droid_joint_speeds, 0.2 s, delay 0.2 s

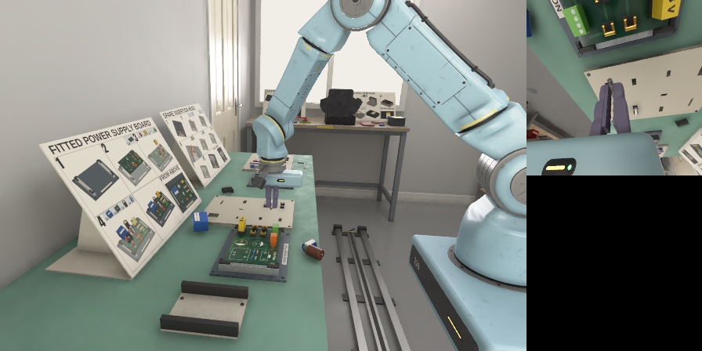R joints 13 40 -14 109 7 37 43, 508 -197 70, 0 -1 -100, 100 -1 0, 5. Torso joints 583. Camera 433 579 383, 12 -95 -29, -99 -13 2

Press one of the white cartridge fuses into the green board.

[-0.21, 0.05, 0.02, 0.08, 0.10, -0.15, 0.19, 1.00, 0.000]
